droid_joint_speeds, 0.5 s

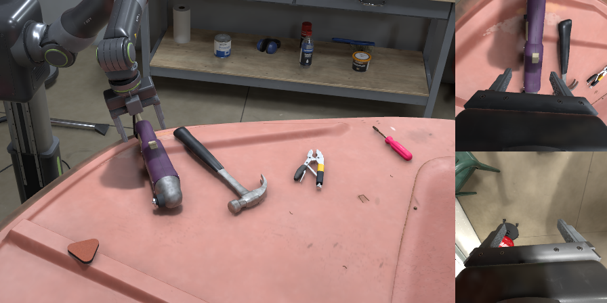R joints 49 11 68 14 -116 8, 642 -234 1126, 0 0 -100, 0 100 0, 110. L joints -15 138 88 126 -81 22, 416 558 1428, -9 21 -97, -41 88 23, 81. Torso joints 935. Camera 1607 913 2316, -79 -10 -61, -16 99 3

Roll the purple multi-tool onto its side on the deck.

[-0.01, 0.00, 0.02, 0.00, -0.01, 0.00, 0.00, -0.41, 0.14, -0.19, 0.09, 0.23, -0.04, 0.26, 0.000]
